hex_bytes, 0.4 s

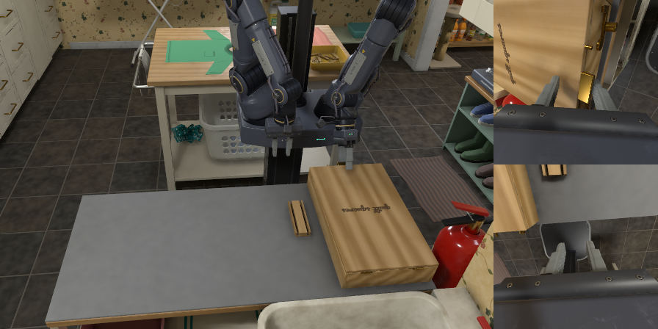R 130 814 1096, 0 100 0, -99 0 -12, 34. L 351 864 1092, 6 84 -54, -9 54 84, 53. Base. Camera 946, 1 62 78, 100 -2 0

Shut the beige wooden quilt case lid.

800800800800800800B14801824837800800800861800800800
